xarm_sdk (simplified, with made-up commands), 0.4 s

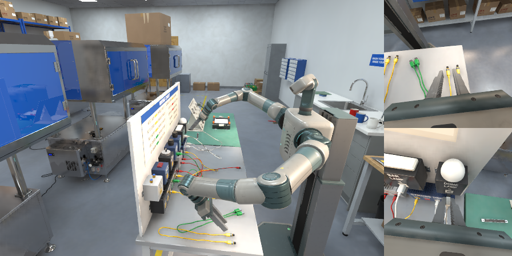R 736 -406 1021, 61 0 -79, 0 -100 0, 15. L 486 447 889, -62 -4 -79, -7 100 0, 30. Base. Camera 541 1183 1623, 11 -93 -35, -99 -12 0
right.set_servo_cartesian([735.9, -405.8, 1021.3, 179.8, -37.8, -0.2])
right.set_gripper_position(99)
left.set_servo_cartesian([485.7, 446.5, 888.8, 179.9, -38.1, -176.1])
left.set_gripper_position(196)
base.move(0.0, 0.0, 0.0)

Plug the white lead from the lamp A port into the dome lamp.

right.set_servo_cartesian([741.0, -406.1, 1022.2, 179.8, -38.0, 0.0])
right.set_gripper_position(0)
left.set_servo_cartesian([485.5, 446.4, 889.0, 179.9, -38.1, -176.1])
